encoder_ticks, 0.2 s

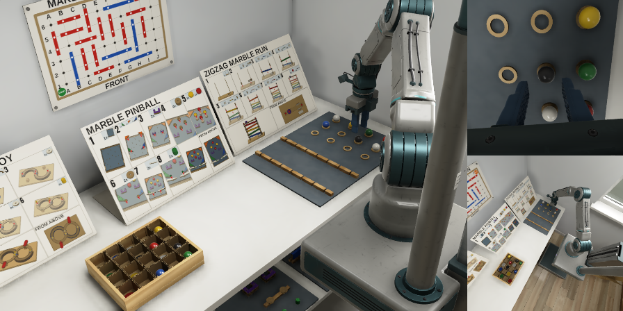R joints 54 54 13 88 -15 40 -34, 469 -407 829, 0 1 -100, 0 -100 -1, 38. Torso joints 552. Base. Camera -376 842 1741, 63 -53 -57, -67 -74 -6
2658,2662,2195,3045,1873,2508,1659,38,552,0,0,2048

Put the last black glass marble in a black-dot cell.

2658,2665,2193,3041,1872,2506,1658,38,552,0,0,2048
